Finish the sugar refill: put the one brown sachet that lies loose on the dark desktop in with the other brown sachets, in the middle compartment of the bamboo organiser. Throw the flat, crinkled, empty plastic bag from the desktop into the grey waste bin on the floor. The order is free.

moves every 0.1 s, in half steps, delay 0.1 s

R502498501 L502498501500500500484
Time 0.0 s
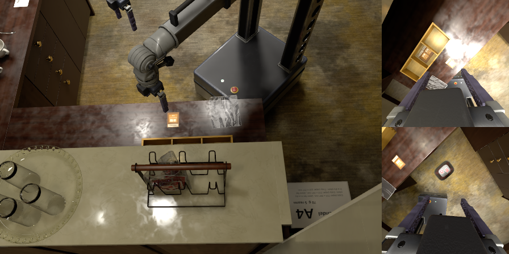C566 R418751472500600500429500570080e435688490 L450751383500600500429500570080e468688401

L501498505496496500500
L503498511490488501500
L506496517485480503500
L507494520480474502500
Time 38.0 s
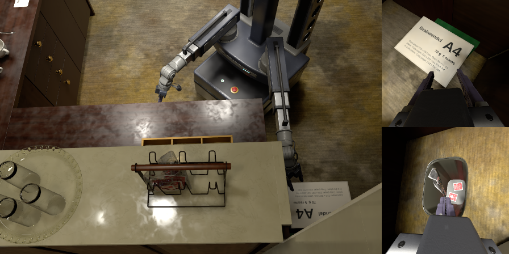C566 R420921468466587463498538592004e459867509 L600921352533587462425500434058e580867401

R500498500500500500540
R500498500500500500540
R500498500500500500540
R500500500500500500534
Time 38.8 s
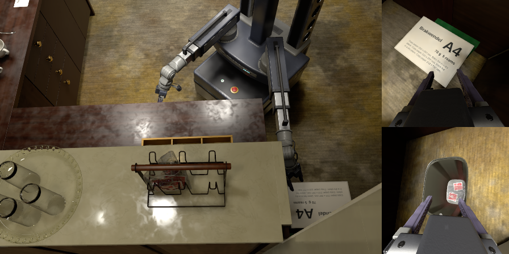C566 R420921468466587464498538592070e459867509 L600921352533587462425500434058e580867401

R499498502
hold
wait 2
R500496500 L500494500
R500484500e500486500 L500482500e498486499
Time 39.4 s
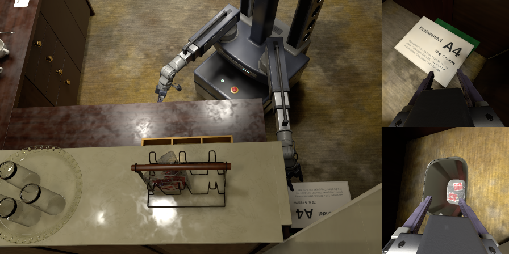C566 R420921468466586463498538592070e459867509 L600921352533587462425500434058e580867401

R500468500e500470500 L500466500e498470499
R500454500e503460502 L500452500e496460502
R500444500e506456506 L500442500e495456504
R500442500e506456506 L499440502e494456506
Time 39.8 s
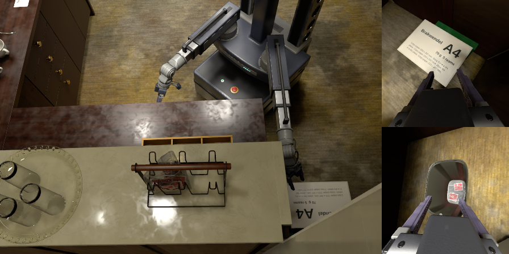C566 R420914468465586463498539592070e459859510 L600914352533586462425500434058e580859401

R500446500e502456504 L499444502e496456502
R500448500e500456500 L500448500e498456499
R500456500e497456498 L500456500e503456495
R499470502e496466495 L500468500e503466495
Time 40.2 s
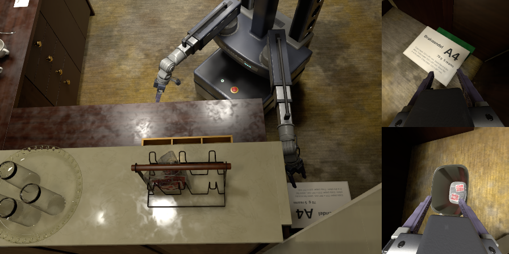C566 R420905468465586462498539592070e459851510 L600905352534586461425500434058e579851402

hold
R500500500
hold
hold
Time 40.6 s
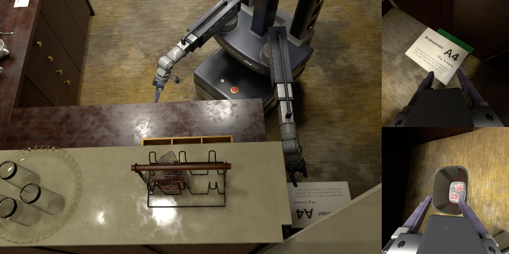C566 R420901468466587464498538592070e459847509 L600901352533587462425500434058e580847401

hold
hold
hold
hold
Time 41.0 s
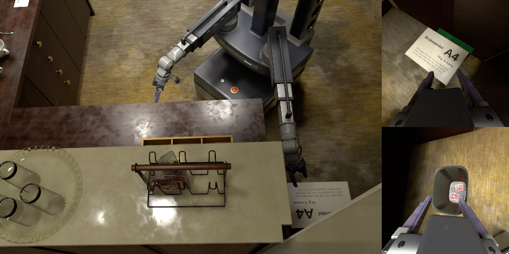C566 R420901468466587464498538592070e459847509 L600901352533587462425500434058e580847401

hold
hold
hold
hold
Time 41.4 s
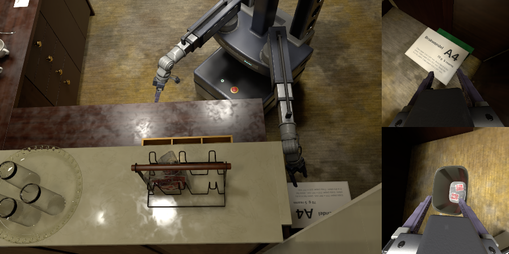C566 R420901468466587464498538592070e459847509 L600901352533587462425500434058e580847401

done
